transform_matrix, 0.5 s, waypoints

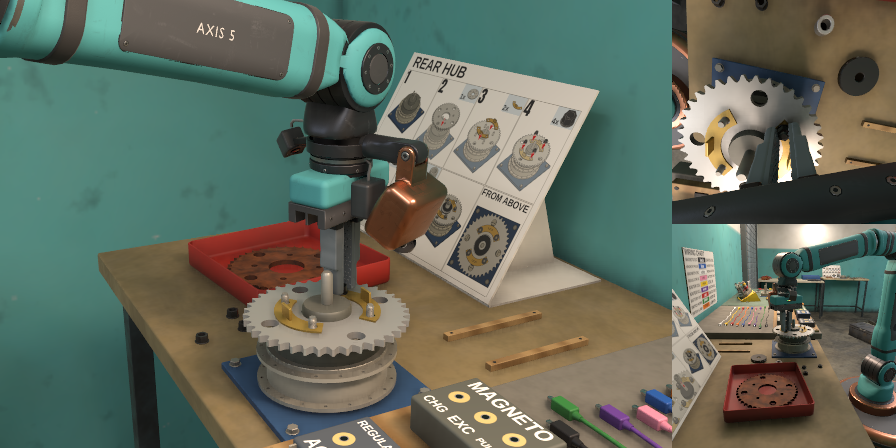R 563 203 103, 0 0 -100, 91 42 0, 12. Base. Camera 180 -513 438, 44 84 -32, 89 -46 0
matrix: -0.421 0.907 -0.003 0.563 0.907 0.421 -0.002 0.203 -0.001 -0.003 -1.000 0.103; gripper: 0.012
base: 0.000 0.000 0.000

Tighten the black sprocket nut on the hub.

matrix: -0.201 0.980 -0.004 0.563 0.980 0.201 -0.002 0.203 -0.002 -0.004 -1.000 0.103; gripper: 0.027
base: -0.001 -0.001 0.000
